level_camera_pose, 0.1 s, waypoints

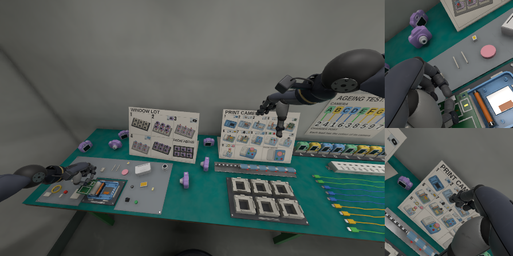R 261 269 347, 0 100 0, -11 0 99, 96, tips 15 -12 123, 21 106 124, 4 106 125, -13 107 122, -28 104 102. L -484 587 308, 11 99 -6, -7 -5 -100, 0, tips 17 -36 107, 19 -54 108, 6 -45 63, -10 -43 56, -22 -42 51. Base. Camera 656, 0 65 76, 100 0 0
R565567337500600500489500599096t500500500i500500500m500500500r500500500l500500500 L379647327511599494493495400000t500500500i500500500m500500500r500500500l500500500 B500500500

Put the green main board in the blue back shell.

L396648327511599494493495400000t501494497i501505497m500501500
